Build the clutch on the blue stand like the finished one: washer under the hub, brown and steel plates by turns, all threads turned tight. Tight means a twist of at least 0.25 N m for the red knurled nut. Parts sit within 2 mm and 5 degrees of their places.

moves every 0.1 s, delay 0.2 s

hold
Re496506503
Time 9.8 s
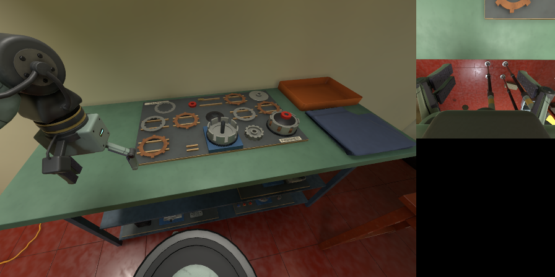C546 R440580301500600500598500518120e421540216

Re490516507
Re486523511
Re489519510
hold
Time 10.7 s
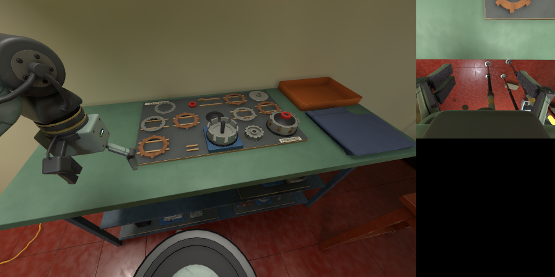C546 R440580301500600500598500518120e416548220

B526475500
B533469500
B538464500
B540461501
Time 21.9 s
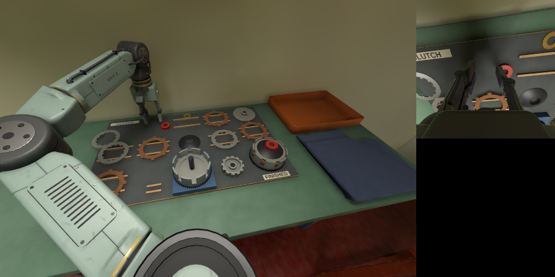C546 R446601382500600500599500510043e424550293

R548501524e526500530
R546502523
R538503520
R526506514
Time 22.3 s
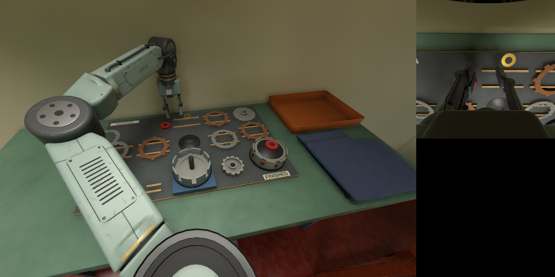C546 R466601392500600499598500518043e435550306

R515508508
R506505503
hold
hold
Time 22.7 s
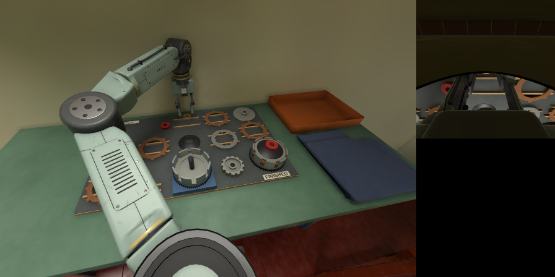C546 R476603397500600499598500518043e442552314

hold
hold
R500505500
R500510500
R499511500
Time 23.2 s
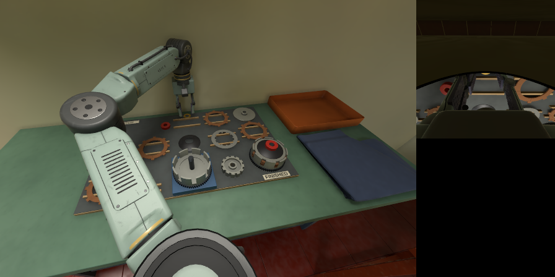C546 R476604397500600500598500518043e442552314

R499508500e499500499
R500504499
R500502499
R498502499
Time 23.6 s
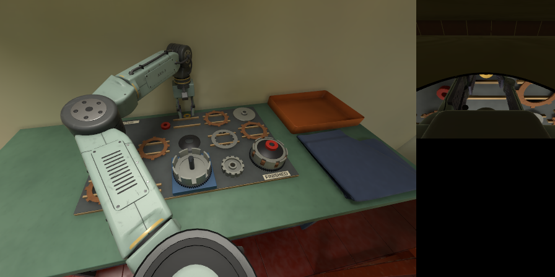C546 R476607397500600500598500518042e442553314

R496502499
R491502498
R485502497
R481502497
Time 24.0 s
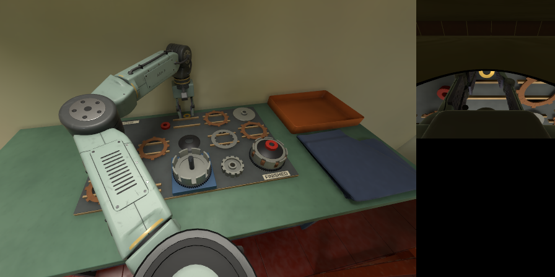C546 R475607397500600500598500518042e441553314

R479502496
R479502496500499501500
R478502496500498501500
R478502496e492499492
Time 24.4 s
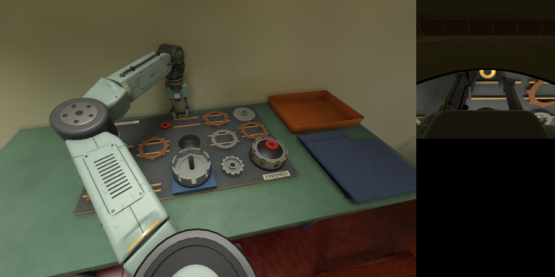C546 R468607396501600500598499518042e438554311

R478502496500499500500e492498492
R478502495500498501500
R478502495
R478502495
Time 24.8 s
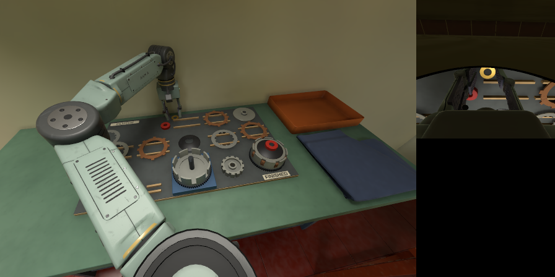C546 R460607394501600500598499520042e435554308

R478502496
R477502496499499500500
R478502495
R481502496e495498493
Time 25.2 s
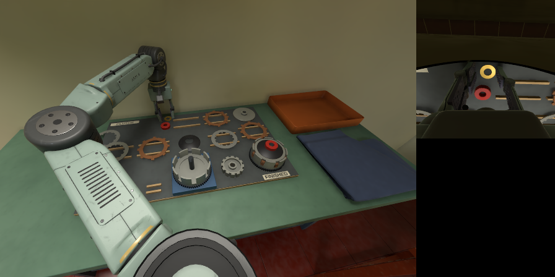C546 R452607392500600500598500521042e432554305

R483502496
R487502497
R491502498
hold
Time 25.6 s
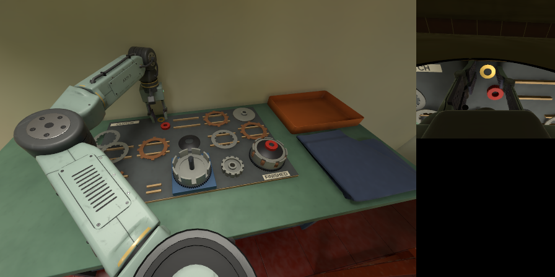C546 R445608391501600500598499521042e430554302

hold
hold
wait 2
R496502500
R493502499
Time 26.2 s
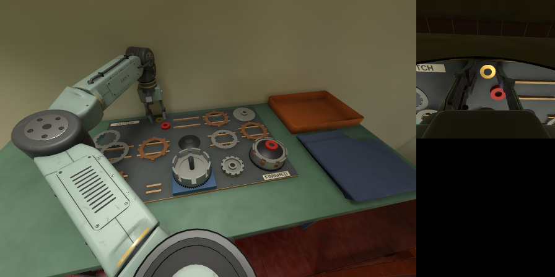C546 R444607391501600500598499521042e429554302

R487502497
R482502496
R477502495
R475502494
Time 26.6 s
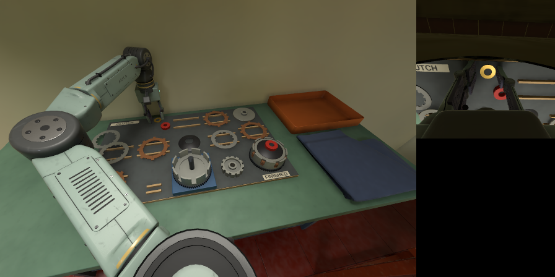C546 R441607390500600500598500521042e429554301

R474502494
R473502494e495500491
R473502494500501501500e495500492
R472502493500502501500e495500493
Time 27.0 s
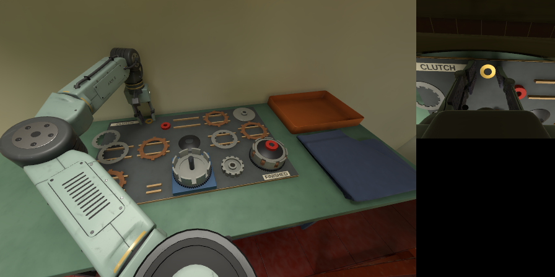C546 R432607388501600500598499521042e426556298

R471502493e495501494
R473502494500501500500e496502495
R473502494500501500500e496502496
R474502494
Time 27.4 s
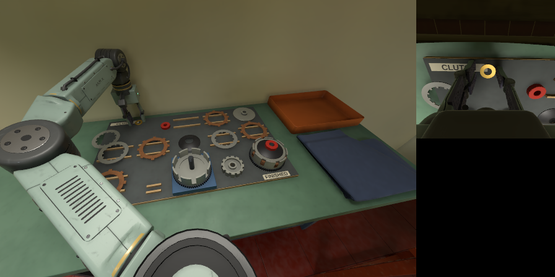C546 R421607385500600500598500519042e424555296

R473502493
R474502494
R477502495
R481502496
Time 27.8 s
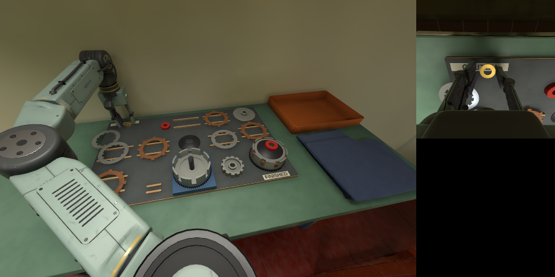C546 R410608383501600500598499518042e423556294

R485502496
R490502498
R495502499
hold
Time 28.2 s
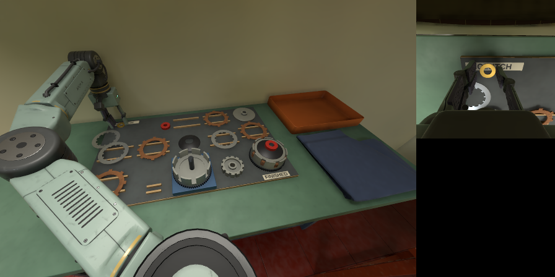C546 R404607381501600500598499518042e422557294

hold
hold
hold
R498502500
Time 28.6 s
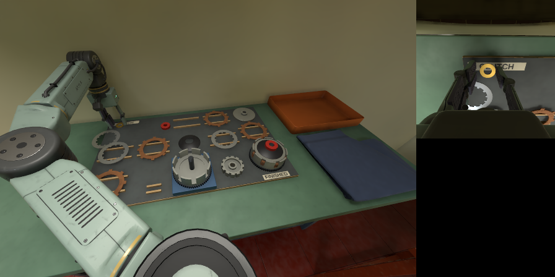C546 R403607381501600500598499519042e422558294

R495502499
R492502498
R488502497
R485502497
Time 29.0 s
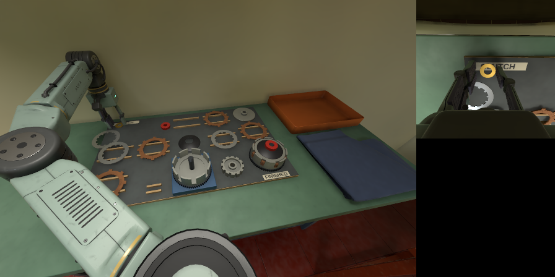C546 R402607381501600500598499518042e422558294

R484502497
R485502497e502497501
R487502497e501497501
R490501497
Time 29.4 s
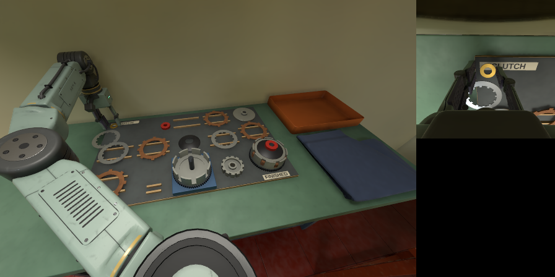C546 R396607380501600500598499519043e422558294

R493502499
R497503500501500496500
R499504500502500491495
R501504501502500488500
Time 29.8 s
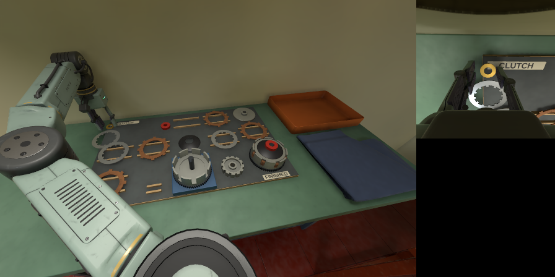C546 R393608379502600500598498519043e423558294

R502504501502500489500
R502504501501501493500
hold
R502502501500500500500
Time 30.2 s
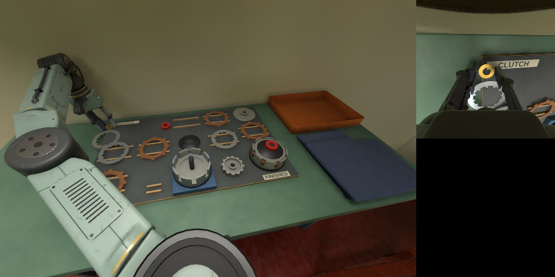C546 R393608379518598503597482518038e424561297

hold
hold
R500502501500500500490
hold
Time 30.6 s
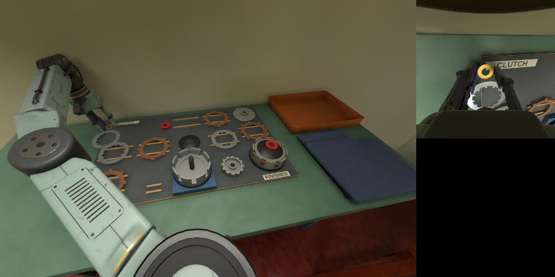C546 R393609379519598504596481518037e424562298

hold
hold
hold
hold
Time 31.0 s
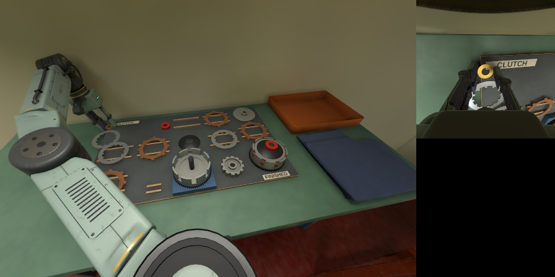C546 R393608379520598504596480518032e424562298

R501496501
R501489501
R502478500
R505472497500501500500
R515476491500503500500
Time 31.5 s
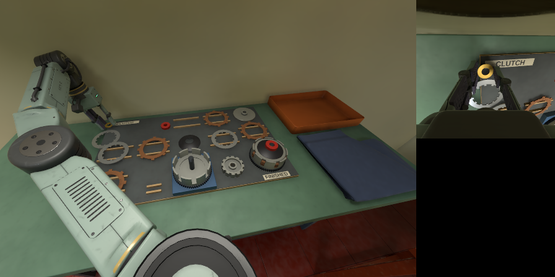C546 R394605379519598504596481518032e425561298

R526485485500506500500e483488466
R537490477500509500500
R545491472500511499500
R548491470499512499500
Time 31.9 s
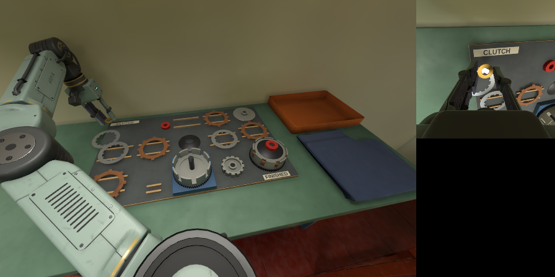C546 R401597374518598503598482512032e422556292

R549490470499512499500e490492468
R549490470499512499500e493491472
R548490470499512498500e495493475
R548491470499512498500e496495479
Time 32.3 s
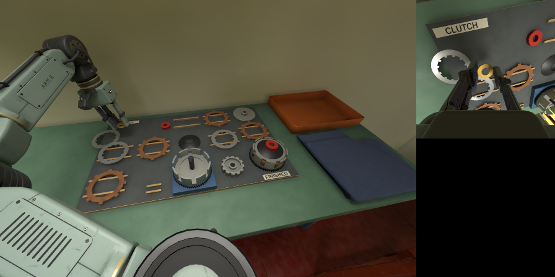C546 R421593362518598500598482496032e415552276

R548491471499511499500e497495483
R548490471499512499500e499493486
R548490471499512499500e500493488
R548490471499512499500e500495491
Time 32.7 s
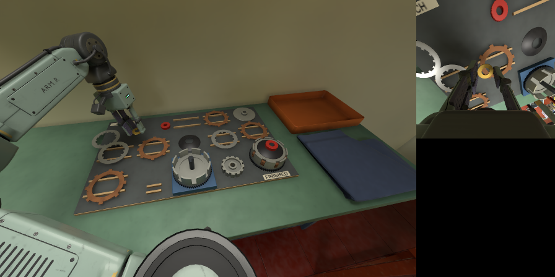C546 R441589349518598496596482480032e413550266

R549490470500512499500e500496493
R549490470500512499500e502493496
R549491470499512499500e503492499
R548491471499512498500e504492503
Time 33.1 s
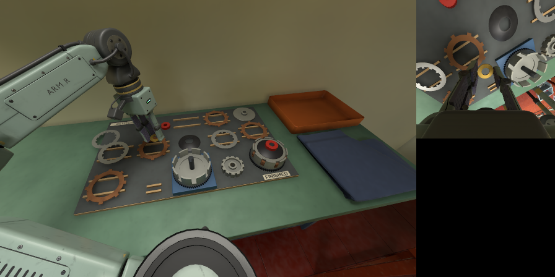C546 R461585337517598494591482464032e414547262

R547493472499511498500
R542496475499510499500
R534500479499508499500
R522505487499505499500
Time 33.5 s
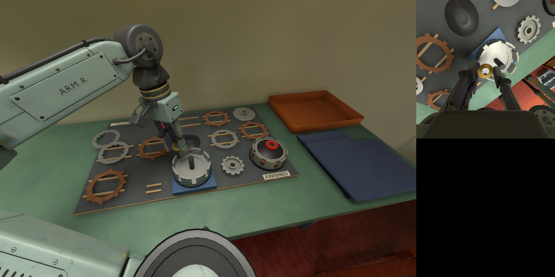C546 R480582325516598491584482449032e415543262

R510509494
R504507498e499501499
hold
hold
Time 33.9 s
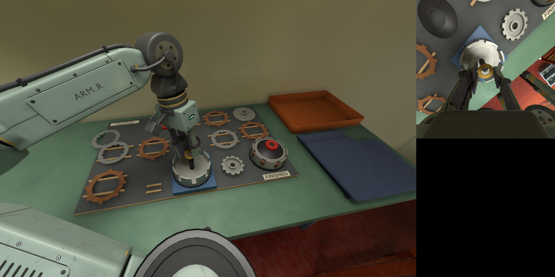C546 R488584320515598489581481445032e416543265

hold
hold
R500501500
R499503500
R499505500
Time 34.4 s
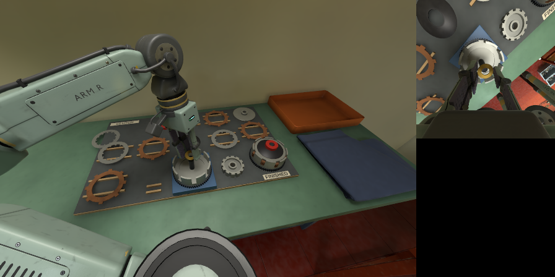C546 R488584320516598489581481445032e416542264

R500506500
R500506500
R500506500
R500506500
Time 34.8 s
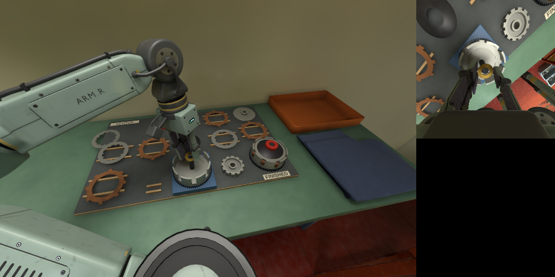C546 R488586320516598489581481445032e415543264

R500506500
R500505500
R500505500
R500506500
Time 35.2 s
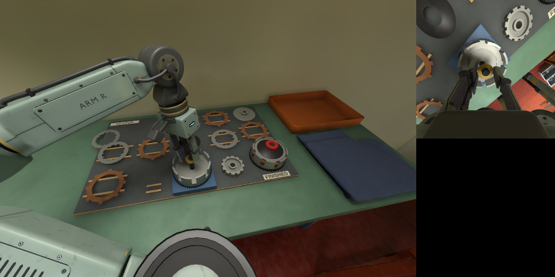C546 R488589320516598489581481445031e415544264

R500506500
R500506500
R500505500
R500506500e499500498
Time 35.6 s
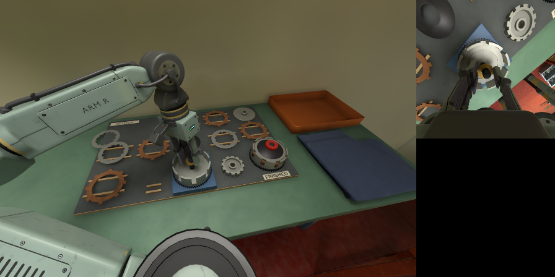C546 R488591320516598489581481445031e414546265

R500506500
R500505500
R500505500
R500506500
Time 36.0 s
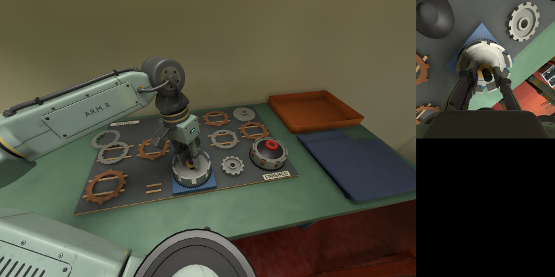C546 R488594320516598489581481445031e414546264

R500506500
R500506500
R500505500501500500500
R500504500
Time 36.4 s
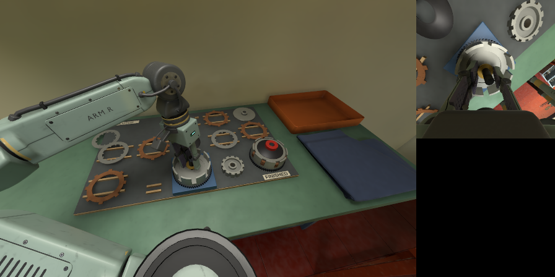C546 R488596320516598489581481445031e414547265

hold
hold
hold
R500500500500500500510
R500500500500500500506
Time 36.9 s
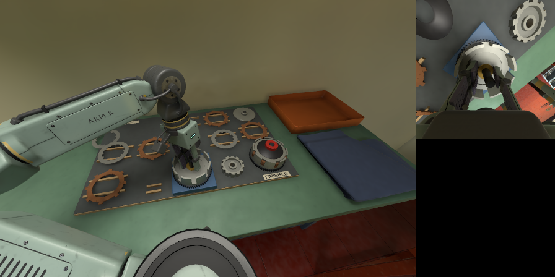C546 R488597320516598490581481444031e413548264

hold
hold
R500497500
R500491500
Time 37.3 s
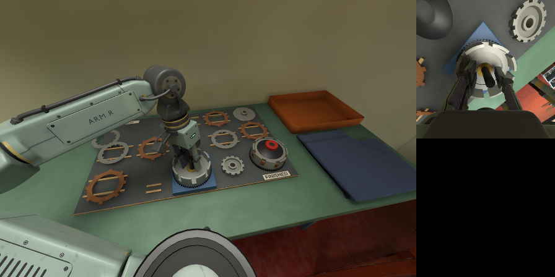C546 R488597320516598490581481445038e413548264

R500482500500500500540
R500471500500500500540e505486499
R503468500500502501540e507483502
R508473501501504502540e508484507
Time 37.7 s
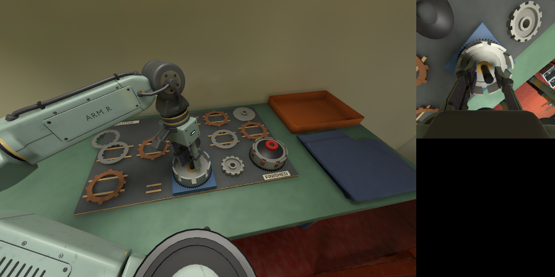C546 R488594320516598490581481445038e414547264

R518483503502507502500e510487517
R530492505503510503500e512495534
R540501506504513504500e516499546
R547507507505514505500e521503555
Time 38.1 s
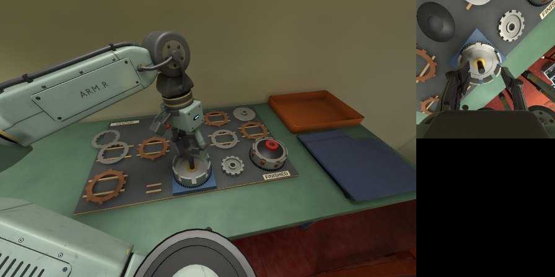C546 R491582321513599490578484440068e417540267

R548513507505514505500e526504556
R546519506505515504500
R535524505505512503500
R523528503504509502500e515514529
